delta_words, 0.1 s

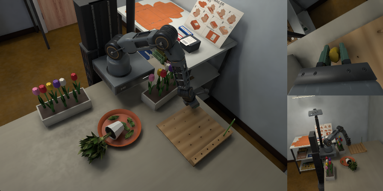R 378 1021 794, 53 83 19, 33 1 -94, 27. Base. Camera 1058, 4 77 64, 100 -5 0

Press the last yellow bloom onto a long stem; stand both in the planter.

R right 0 tipaway 0 close 5 B500500500
